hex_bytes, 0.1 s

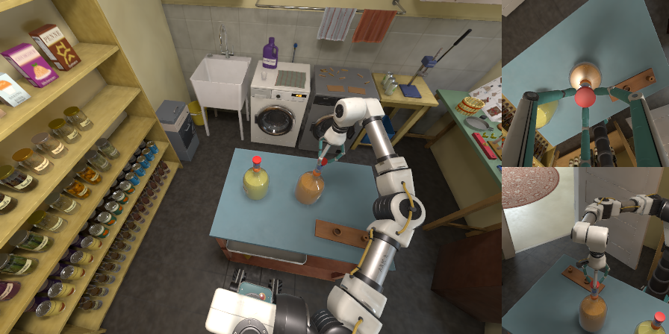R 340 715 544, 0 100 0, 29 0 -96, 40, tips 0 -27 199, 23 13 199, -22 13 199. Base. Camera 1067, 0 82 58, 100 0 0

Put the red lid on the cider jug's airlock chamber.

8037F5816800800800DA480080080080E8018027F1801801800800800
